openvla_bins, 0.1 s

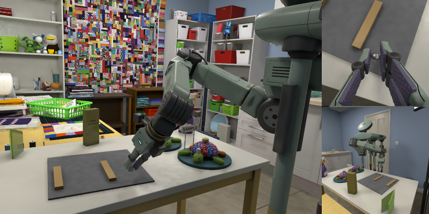R -87 167 742, -50 66 55, 67 -10 73, 16. Base. Camera 365, 5 -98 -18

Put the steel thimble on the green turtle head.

135 122 142 127 142 130 23 128 128 128
